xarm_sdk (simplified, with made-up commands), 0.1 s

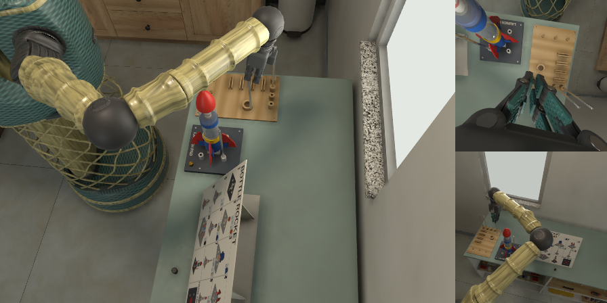R 722 -329 261, -15 8 -99, 45 89 1, 7. Base. Camera 576 -1101 1236, 2 47 -88, 99 -16 -6
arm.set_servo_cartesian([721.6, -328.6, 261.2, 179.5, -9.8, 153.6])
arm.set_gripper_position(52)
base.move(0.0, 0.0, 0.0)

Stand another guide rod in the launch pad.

arm.set_servo_cartesian([690.1, -351.1, 266.5, 179.9, -10.3, 163.7])
arm.set_gripper_position(1)
